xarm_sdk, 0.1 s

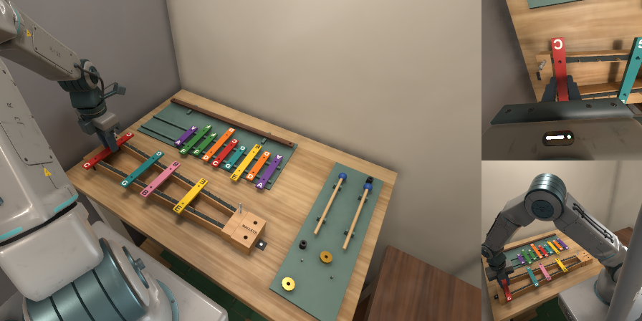R 353 411 878, 0 -1 -100, 0 -100 1, 20. Camera 67 -213 1436, 58 36 -73, 53 -85 1
arm.set_servo_cartesian([353.4, 411.4, 878.1, 179.7, 0.1, -0.1])
arm.set_gripper_position(156)

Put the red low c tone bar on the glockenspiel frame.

arm.set_servo_cartesian([353.2, 411.4, 877.8, 179.6, 0.2, -0.1])
arm.set_gripper_position(272)
